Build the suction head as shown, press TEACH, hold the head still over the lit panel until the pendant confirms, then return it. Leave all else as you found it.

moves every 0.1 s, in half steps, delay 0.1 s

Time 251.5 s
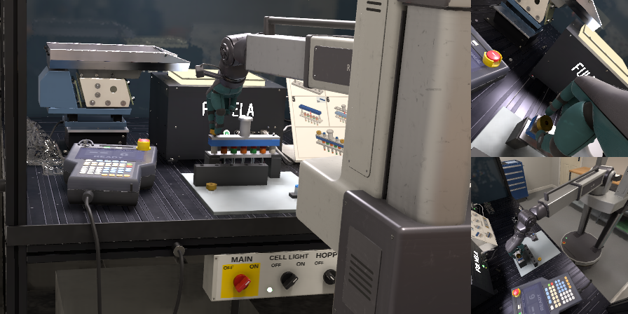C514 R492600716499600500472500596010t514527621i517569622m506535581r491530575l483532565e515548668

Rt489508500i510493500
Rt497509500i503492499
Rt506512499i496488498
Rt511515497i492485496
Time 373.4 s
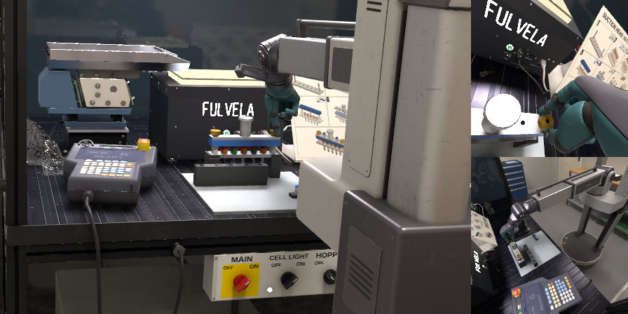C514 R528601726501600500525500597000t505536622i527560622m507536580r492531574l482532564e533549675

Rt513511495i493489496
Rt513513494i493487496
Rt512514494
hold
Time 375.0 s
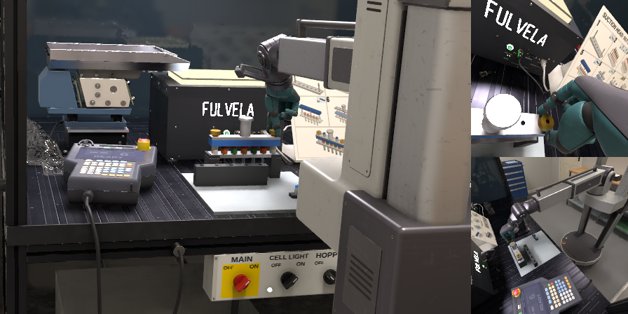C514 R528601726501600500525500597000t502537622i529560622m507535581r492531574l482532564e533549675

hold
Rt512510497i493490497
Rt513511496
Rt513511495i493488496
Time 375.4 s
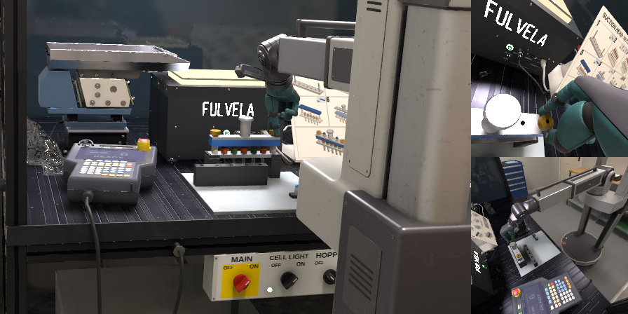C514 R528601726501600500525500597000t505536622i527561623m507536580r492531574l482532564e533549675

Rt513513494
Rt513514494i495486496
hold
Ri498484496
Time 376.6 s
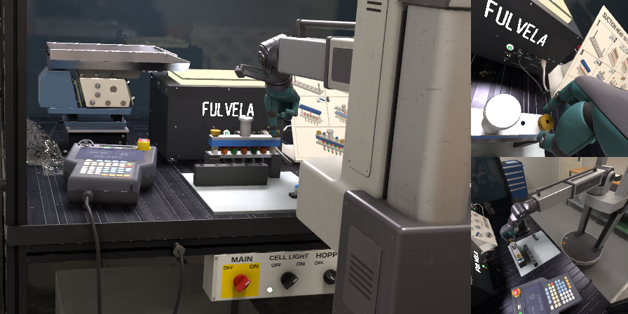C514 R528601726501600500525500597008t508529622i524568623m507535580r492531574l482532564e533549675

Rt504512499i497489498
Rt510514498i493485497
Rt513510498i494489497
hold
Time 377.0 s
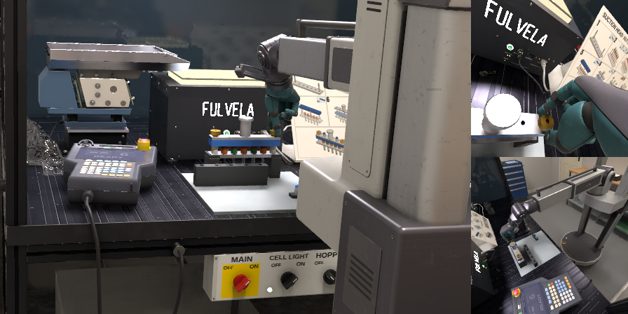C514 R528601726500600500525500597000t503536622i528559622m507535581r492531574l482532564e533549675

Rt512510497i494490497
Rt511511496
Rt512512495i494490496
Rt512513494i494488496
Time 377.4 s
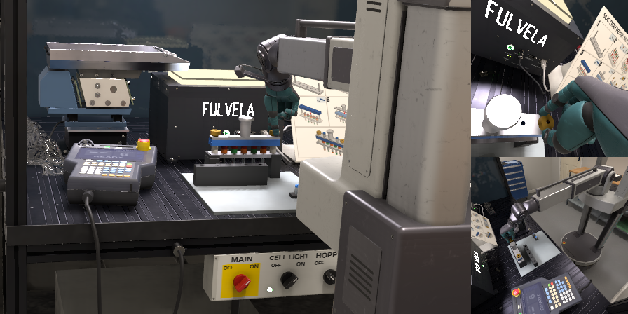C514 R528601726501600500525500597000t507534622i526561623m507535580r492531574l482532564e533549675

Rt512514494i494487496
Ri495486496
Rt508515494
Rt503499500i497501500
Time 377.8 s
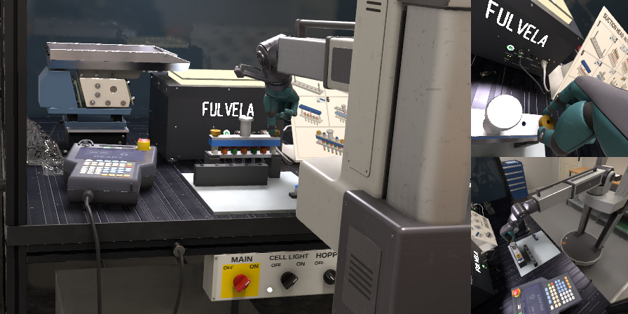C514 R528601726500600500524500597002t515533622i519564623m507535580r492531574l482532564e533549675

Rt501496500i498503500
Rt500494500i498505500
Rt497496500i500503500
Rt491498500i507501500
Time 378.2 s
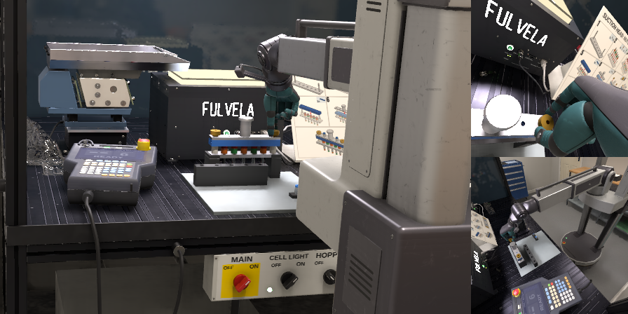C514 R528601726501600500525500597007t518530622i515568623m507535580r492531574l482532564e533549675

Rt486503500i513497500
Rt485506500i515494500
Rt491508499i509493499
Rt500511499i500490499
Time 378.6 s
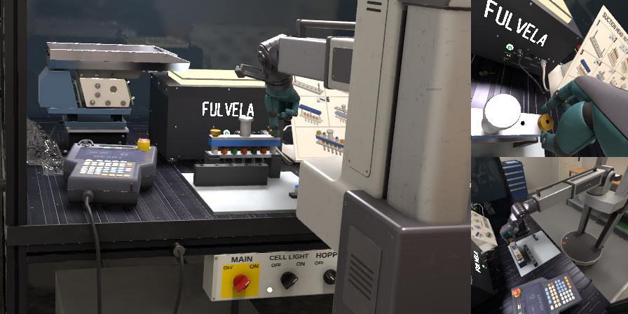C514 R528601726501600500525500597006t505530622i527567623m507535580r492531574l482532564e533549675

Rt508514498i494486497
Rt511514497i493485496
Rt512510498i494490497
Rt512510497
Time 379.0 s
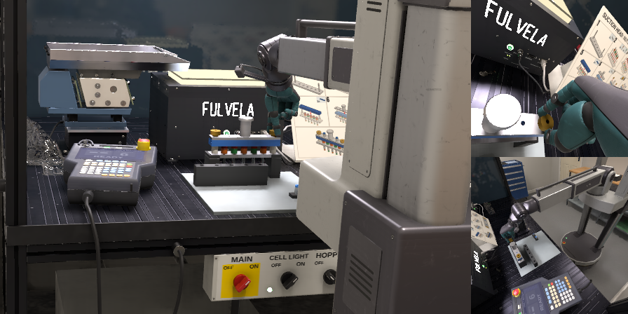C514 R528601726500600500525500597000t503536622i528558622m507536581r492531574l482532564e533549675

Rt513511496i494491497
Rt513511495i494490496
Rt513512495i494489496
Rt513513494i494488496
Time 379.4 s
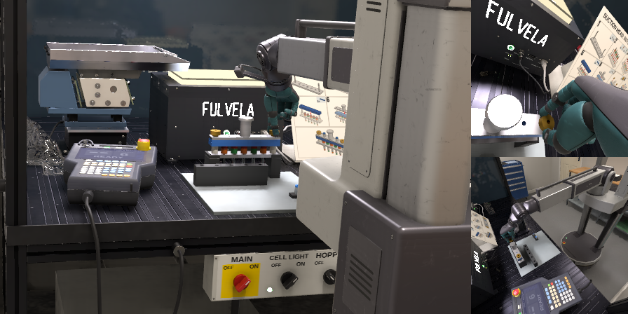C514 R528601726500600500524500597000t507534622i525561622m507535580r492531574l482532564e533549675

Rt512514494i495487496
R506500501t511515494i496487496
hold
Rt504511496i499489498
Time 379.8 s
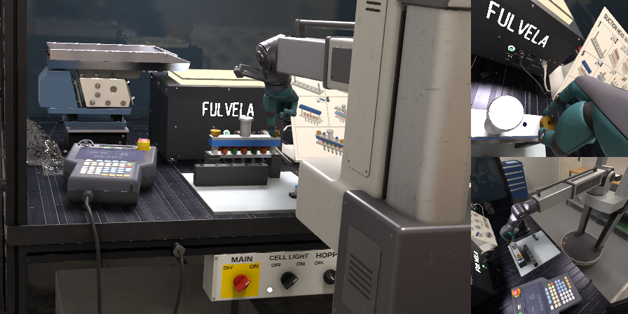C514 R527601726500600500524500597002t514532622i518563622m507535580r492531574l482532564e532549675

Rt503502498i498499499
Rt503495500i497506500
hold
Ri499504500
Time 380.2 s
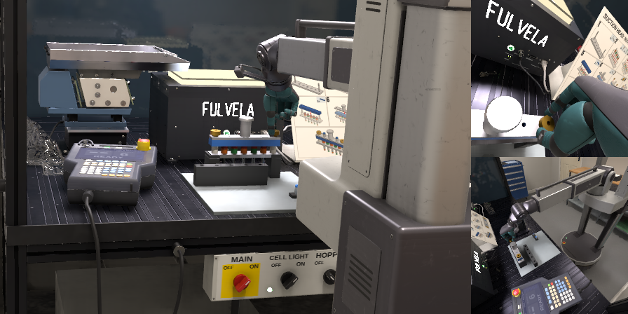C514 R528601727501600500524500597005t517530621i516566623m507535580r492531574l482532564e533549675

Rt500498500
Rt499499500i501501500
Rt500501500i500499500
Rt499500500i500499500m500500502r500500501l500500502
Rt498499500m500501506r499501504l500501506
hold
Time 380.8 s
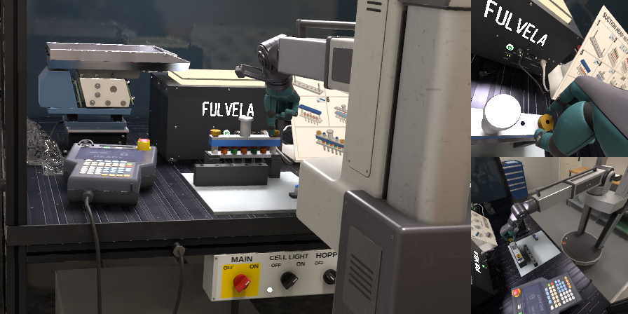C514 R528601726501600500525500597009t517528622i515569623m507535582r492531575l482532565e533549675

Rt498497500i500502500l500501502
Rt499496500i500504500l500500502
hold
Ri500502500
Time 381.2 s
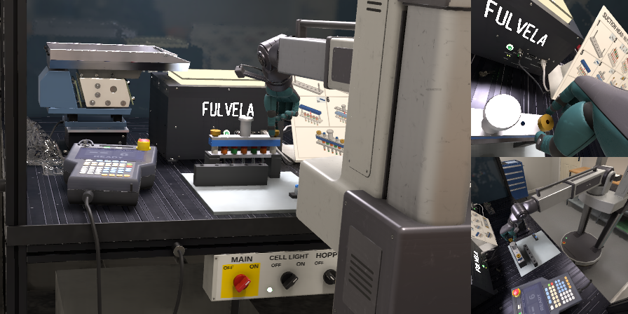C514 R528601726501600500525500597015t515524622i515572623m507536586r491532578l482532569e533549675

hold
hold
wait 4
R500486500
R500472500
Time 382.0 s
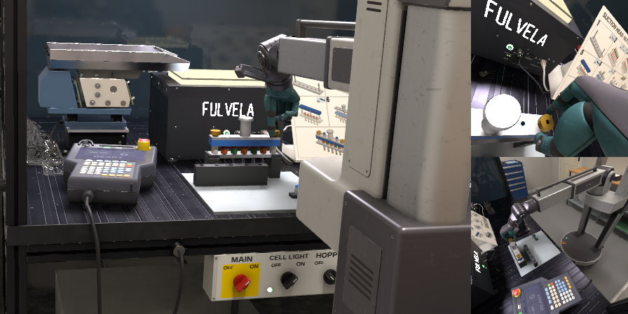C514 R528601726501600500525500597016t515523622i515572623m507536586r491532579l482532570e533549675

R502470500
R502476502
hold
hold
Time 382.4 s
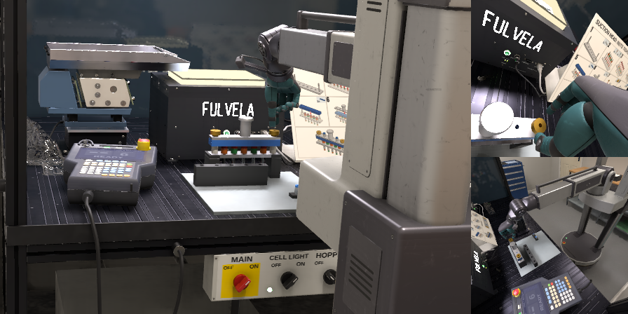C514 R528595726500600500525500597016t515523622i515572623m507536586r491532579l482532570e533544675

R502500500
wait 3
Rt500499501i500502500m499500501
Rt500492502i501510500m499505507
Rt500481502i503520499m498520527
Rt500474500i506524497m498549535
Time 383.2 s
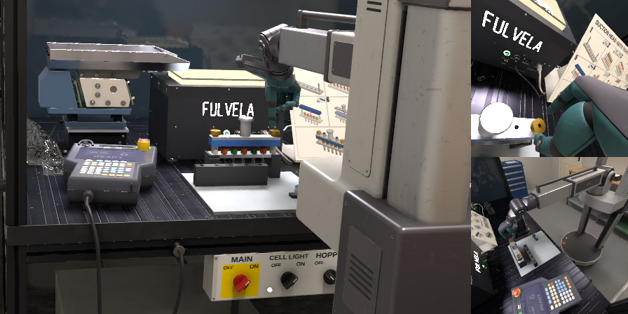C514 R528595726501600500525500597020t515521623i515575623m506537588r491532579l482532570e533544675

Rt500475499i506522496m501557527
Rt500484498i506513497m502547510
Rm502526500
hold
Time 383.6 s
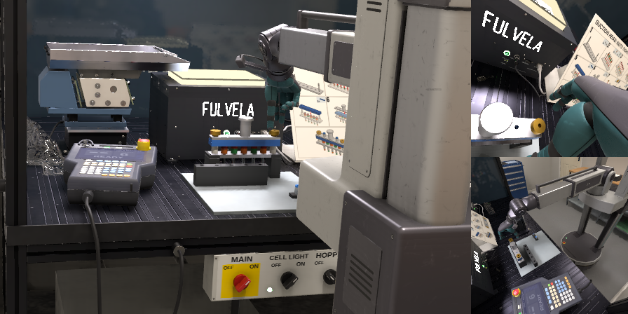C514 R528595726501600500525500597090t515493623i522602620m506594624r491532579l482532570e533544675

hold
R500500500500492500500t500503500i500497501m500495500
R500500502500484500500t500507500i500494502m500491500
R502502502500474502500t500510500i500491503m500488500
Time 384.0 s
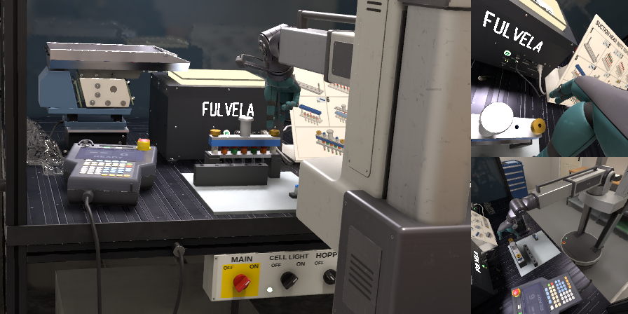C514 R528595726501600500523500597093t515491622i524603619m506604623r491532579l482532570e533544675

R504502501500468502500t500511500i500490503m500488500
R504502501500466500500t500511500i500489502m500489500
R502502500500466500500t500511500i500489501m500489500
R502502500500464502500t500510500i500489500m500489500
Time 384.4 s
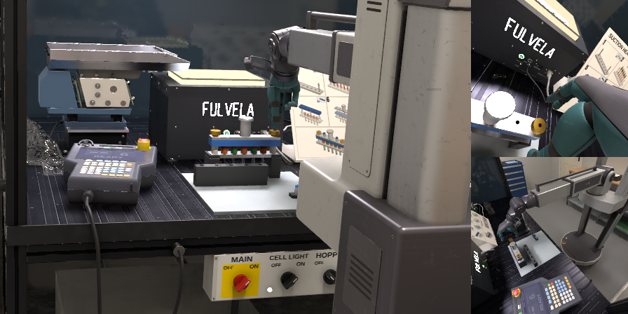C514 R528596726501600500501500600071t515503622i524591622m506589623r491532579l482532570e539544675

R502502500500464502500t500508500i500489500m500489500
R502502502500464502500t500506500i500493500m500495500
R502502502500466502500t500506500i500494500m500495500
R502502500500466502500t500506500i500495500m500497500
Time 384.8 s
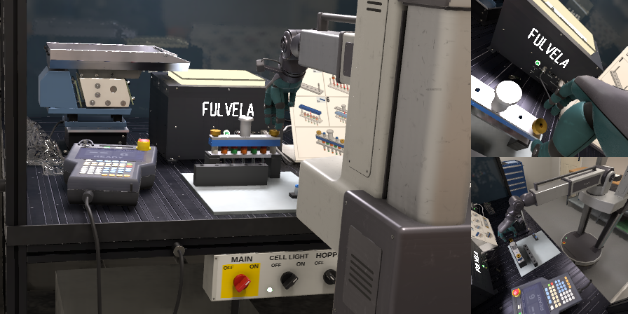C514 R528596726500600500475500597048t515514622i524578623m506576623r491532579l482532570e545545676

R500502500500464500500t500497500i500499500m500499500
R502502500500464500500t500502499i500497500m500497499r500499498l500500499
R502502502500466502500t500499500i500499500m500499500r500499499l500500501
R502502502500466502500t500504500
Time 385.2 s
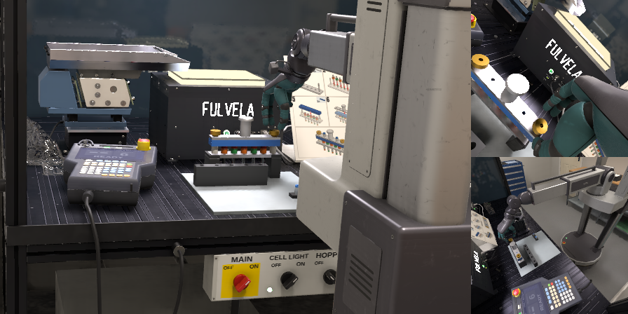C514 R528597726500600500451500587043t515516622i524574623m506574623r491532579l482532570e550545680

R502502500498468502500t500504500
R502500500498476500500t500505499i500498500m500498500r500500499l500501500
R502500500500484500500t500501500i500500501m500501500r500500499l500501500
Rt500502500i500499500m500499500
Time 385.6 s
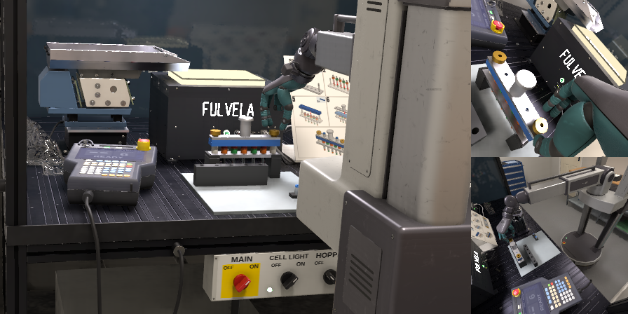C514 R529597726500600500433500575036t515521622i524573623m506572623r491531579l482532570e554545684

Rt500500501i500501500m500501500
Rt500501500
hold
hold
R502506502
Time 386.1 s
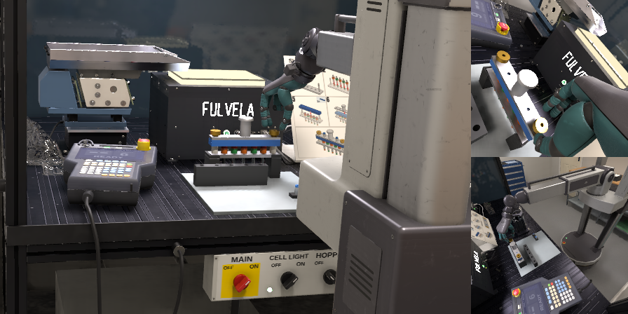C514 R529597726500600500431500572035t515522622i524573623m506573623r491531578l482532570e555545685

R502514500
R502518500
R502520500
R502516500
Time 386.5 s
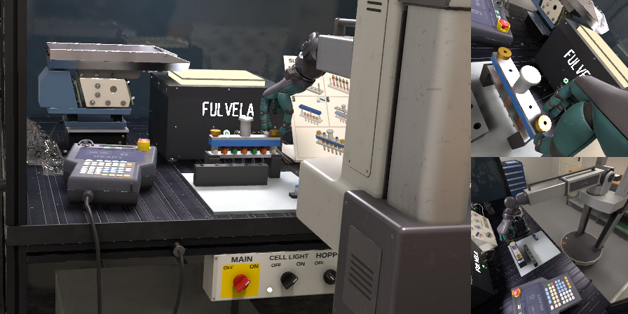C514 R529600726500600500431500572035t515522622i524573623m506573623r491531578l482532570e555547685

R500512500
hold
hold
Rt500501500i500497500m500499500
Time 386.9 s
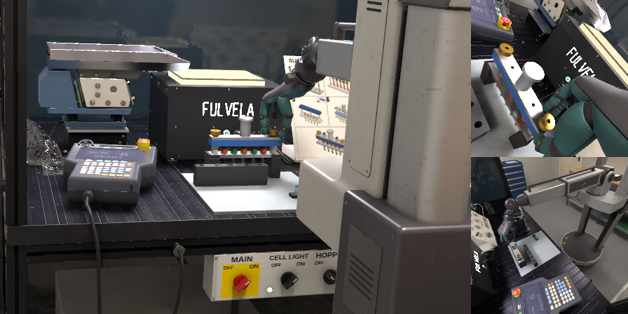C514 R529602726500600500431500572035t515522622i524573623m506573623r491531578l482532570e555550685

Rt500505500i500494500m500496500
Ri500493500
Rt500504500i500493500m500496500
Rt500504500i500498499m500496500
Rt499504500i500499499m500496500
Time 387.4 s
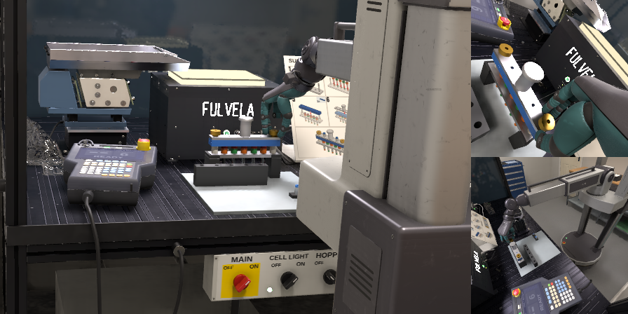C514 R529602726500600500431500573027t516527622i524569624m506569623r491531578l482532570e555550685

Rt499504500i500499499m500496500
Rt500504500m500496500
Rt500499500i500497499m500501500
Rt501513495i499486498m500494497r500499498l501500499
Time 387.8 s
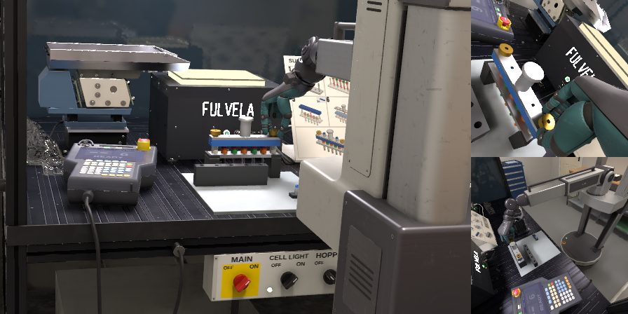C514 R529602726500600500431500573022t515530622i524570623m506565623r491531578l482532570e555550685

Rt503526488i498479496m499487494r500499496l501499497
Rt505535482i497474494m499482492l502499496
Ri497474493r500499496l502499496
Rr500499496l502500496
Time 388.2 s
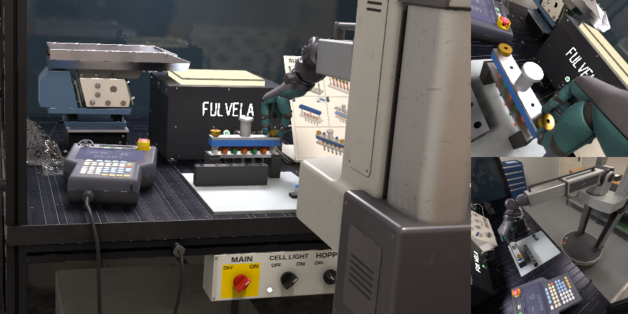C514 R529602726500600500431500573020t515531622i524569624m506563622r491531575l482532567e555550685

R502502500500500500500r500499496l501499496
R500502500500512500500r500499496l501499496
R500502498500528500500r500499496l500499496
R498502498500536500500i495476493m500488494r500499496
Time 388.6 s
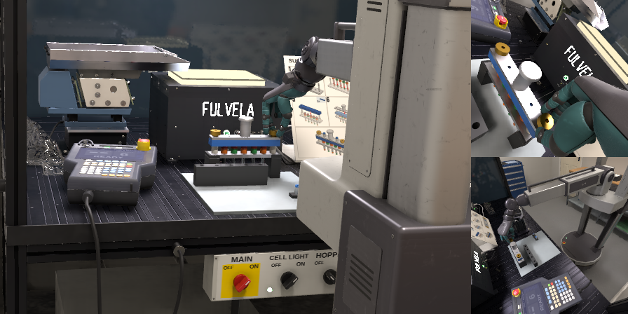C514 R529602727500600500435500576017t517532622i526568624m506560621r491529572l484531562e555550684

R498500498500534500500r500499496l500500498
R498500500500520500500r500500496l500501498
R500500500500508500500
R500500500i496481494m499487493r500500496
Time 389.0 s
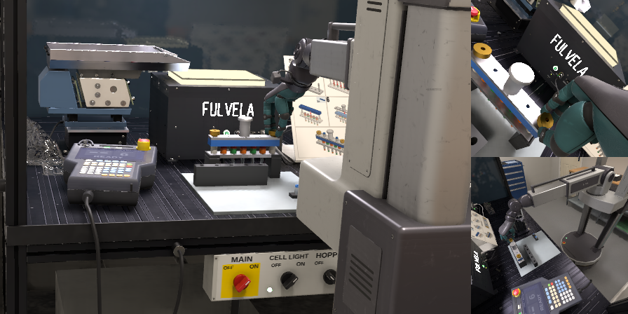C514 R529602726499600500453500588014t514533621i525564623m506560621r492528567l483530558e551550680

hold
hold
R500500500500506500500t507529485i497483495m500488495r500501497l501500500
R502500500500514500500t506523490i498486497m501492497
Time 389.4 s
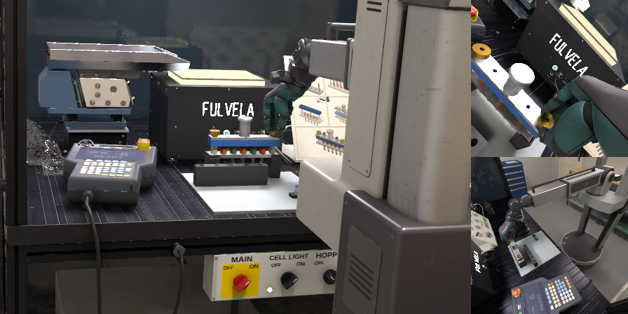C514 R529602726500600500453500589014t513533621i524565623m505560621r492528565l483531557e550550679

R502500500500516500500t507523490
R502500500498516500500t507526488i497484496m500489495
R500502500498516500500t507528486m499488494
R502502500500516500500t508531484i496482495m499486493
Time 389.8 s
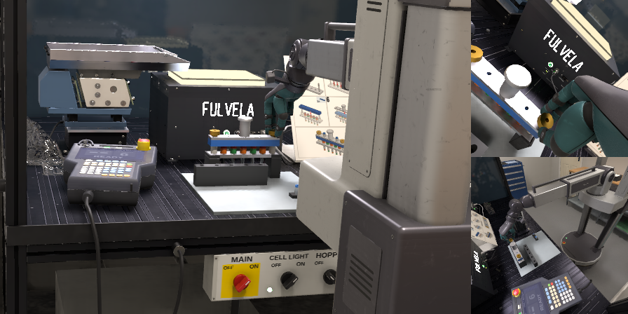C514 R529602726499600500463500593014t514533621i525564623m506561621r492529564l483531556e548550678

R502500500500518500500t509533483m500485493
R502500500500516498500i497482494m500486493
R500500500500510498500
hold
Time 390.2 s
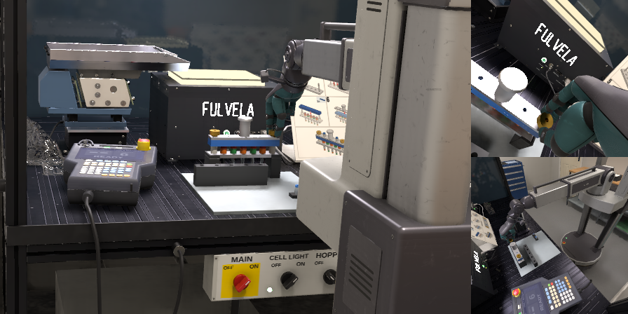C514 R529602726500600500474500597013t513534621i524564623m507561621r492529564l483531556e546550677

hold
R500500502498508500500t510532483
R500500502498514500500
R500500500500516500500
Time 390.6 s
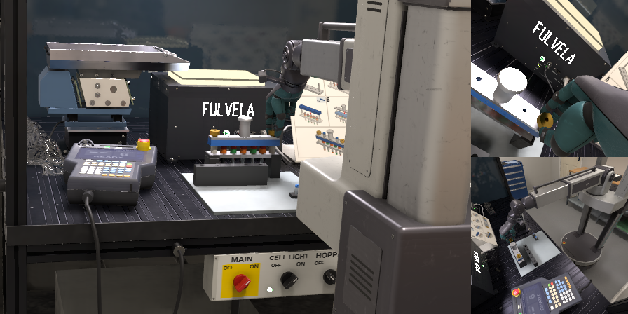C514 R529602726500600500477500597013t513534621i525564623m505560621r492529564l483531556e545550676

R500500500500516500500t511532482m500486493
R500500502500516500500
R500500502500518500500t511530483i496480494m500490495
R498500502500518500500
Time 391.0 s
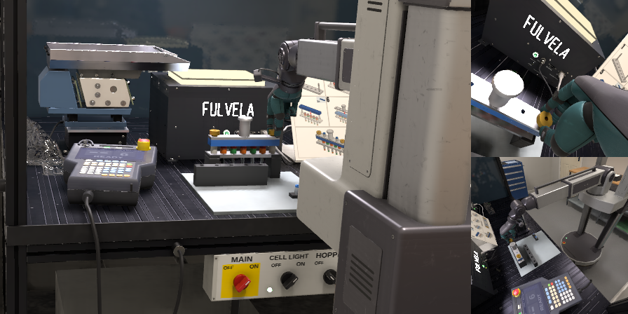C514 R529602726500600500488500599010t513536620i525565623m506557620r492529564l483531556e543550676

R498500502500516500500
Rt511528484i494478493
hold
hold
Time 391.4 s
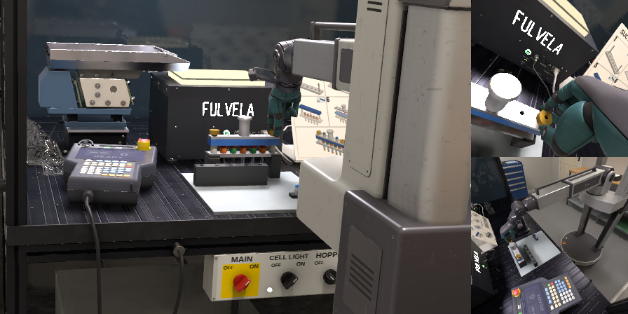C514 R529602726499600500498500600009t513537619i527566623m506557620r492529564l483531556e541550675

R500498500t507515494i497488498m500495498r500500499
R500494500t500501500i501500500m501500500r500500501l499500500
R500490500t500499500m500501500r499500500l499500500
R500486502i500501500r500500499l501500500
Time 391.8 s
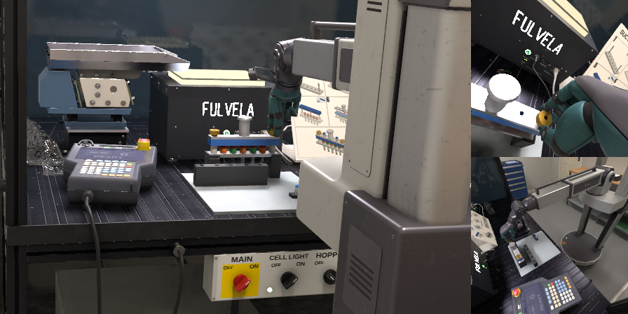C514 R529602726500600500498500600012t512535620i527566623m506558620r492529565l483531556e541549675

R500486502t501500499i500501500m500501500r500500499l501500500
R500490500i500502499
R500496500t501496500i500505500m500505500r500500501l500500501
Rt501489501i499508499m500511501r500501507l500500506
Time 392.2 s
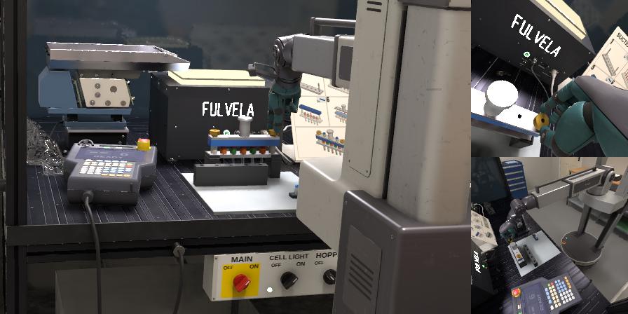C514 R529599726500600500499500600014t513535620i527568624m506559620r492529564l483531556e540547675

Rt502489502i498507500m500512502r500501506l500500510
Ri497503499l500500506
Rt501496501i498499499r499501503l499501507
Rm500502501r499501503l499501506
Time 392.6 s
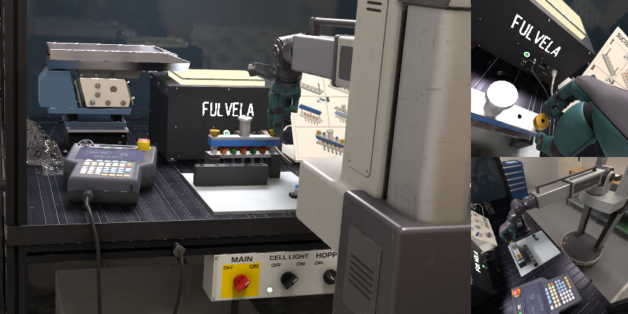C514 R529599726500600500499500600034t515524621i525575624m506572622r492530571l483531563e540547675

R502498502500494500500i499499500r499501503l500501506
R502500500498460500500r500501503
R500500500498420500500r500501503
R500500502500400502500r500500502l500501502
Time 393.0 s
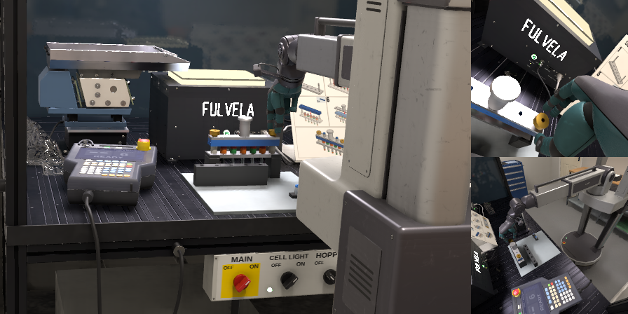C514 R529599726501600499479501598036t515522622i524573623m506573623r491531576l482532569e543547676

R502498502501404504500
R499504504501438504500
R497510504500474502500
R496514501
